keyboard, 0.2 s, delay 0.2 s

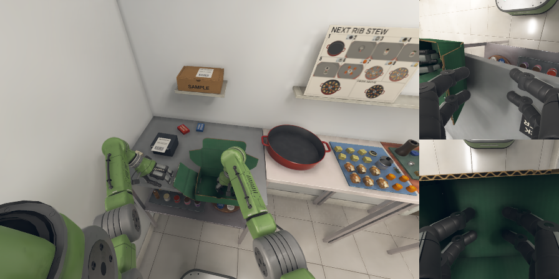R 89 736 372, 0 100 1, -99 0 16, 35, tips 18 -26 147, 18 26 146, -18 26 146, -18 -26 146. L -207 678 393, 61 78 -9, -78 62 11, 54, tips 18 35 147, 18 -35 147, -18 -35 147, -18 35 146. Base. Camera 753, 0 72 69, 100 0 0

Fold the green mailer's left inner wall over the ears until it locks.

R> z16 L> d23 r14 w1 l1
